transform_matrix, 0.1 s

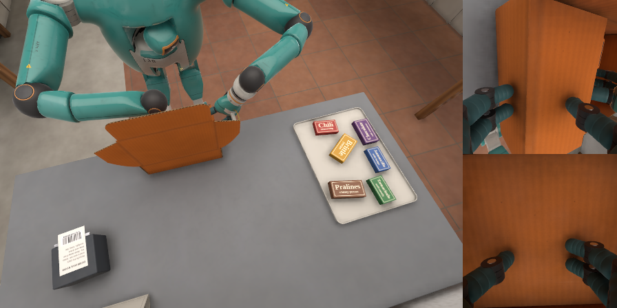R 440 -27 19, 1 0 -100, -1 -100 0, 55, tips 0 -36 145, 12 35 146, -12 36 146. L 449 119 85, -1 -59 -81, -1 -81 59, 56, tips 0 36 145, 12 -36 146, -12 -36 146. Base. Camera 862 90 753, -39 9 -92, 26 96 -1
right matrix: 1.000 -0.012 0.006 0.440 -0.011 -1.000 -0.004 -0.027 0.007 0.004 -1.000 0.019; gripper: 0.055; thumb: 0.000 -0.036 0.145; index: 0.012 0.035 0.146; middle: -0.012 0.036 0.146
left matrix: 1.000 -0.010 -0.011 0.449 -0.015 -0.810 -0.586 0.119 -0.003 0.586 -0.811 0.085; gripper: 0.056; thumb: 0.000 0.036 0.145; index: 0.012 -0.036 0.146; middle: -0.012 -0.036 0.146
base: 0.000 0.000 0.000

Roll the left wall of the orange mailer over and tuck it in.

right matrix: 1.000 -0.010 0.005 0.440 -0.010 -1.000 -0.004 -0.028 0.005 0.003 -1.000 0.012; gripper: 0.052; thumb: 0.000 -0.036 0.146; index: 0.012 0.034 0.146; middle: -0.012 0.034 0.147
left matrix: 1.000 -0.014 -0.005 0.450 -0.015 -0.889 -0.457 0.115 0.002 0.457 -0.889 0.077; thumb: 0.000 0.036 0.146; index: 0.012 -0.035 0.146; middle: -0.012 -0.037 0.146
